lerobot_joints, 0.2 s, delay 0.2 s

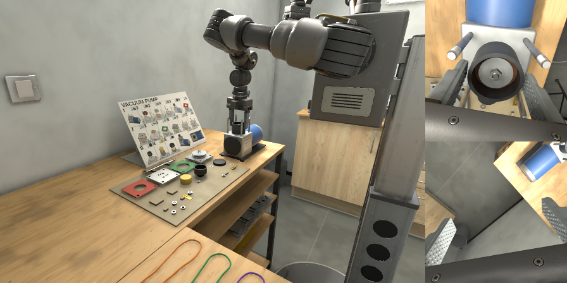R joints 170 37 -125 119 -83 60 -173, 338 -302 532, 0 0 -100, 53 85 1, 110. L joints 103 -9 -113 89 -65 13 -92, 475 -45 153, 0 0 -100, -99 16 0, 69. Torso joints 820. Base. Camera -8 886 444, 53 -78 -34, -83 -56 0
{"right_j1.pos": 169.7, "right_j2.pos": 37.2, "right_j3.pos": -125.4, "right_j4.pos": 119.3, "right_j5.pos": -83.3, "right_j6.pos": 60.3, "right_j7.pos": -172.5, "right_grip.pos": 100, "left_j1.pos": 102.7, "left_j2.pos": -8.8, "left_j3.pos": -113.1, "left_j4.pos": 88.7, "left_j5.pos": -65.1, "left_j6.pos": 12.9, "left_j7.pos": -91.6, "left_grip.pos": 63, "t1.pos": 819.9, "forward.pos": 0.0, "left.pos": 0.0, "turn_left.pos": 0.0}

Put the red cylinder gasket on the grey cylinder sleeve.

{"right_j1.pos": 169.8, "right_j2.pos": 37.2, "right_j3.pos": -125.4, "right_j4.pos": 119.4, "right_j5.pos": -83.3, "right_j6.pos": 60.4, "right_j7.pos": -172.4, "right_grip.pos": 100, "left_j1.pos": 105.5, "left_j2.pos": -8.3, "left_j3.pos": -111.1, "left_j4.pos": 89.8, "left_j5.pos": -66.5, "left_j6.pos": 15.2, "left_j7.pos": -91.1, "left_grip.pos": 63, "t1.pos": 819.9, "forward.pos": 0.0, "left.pos": 0.0, "turn_left.pos": 0.0}
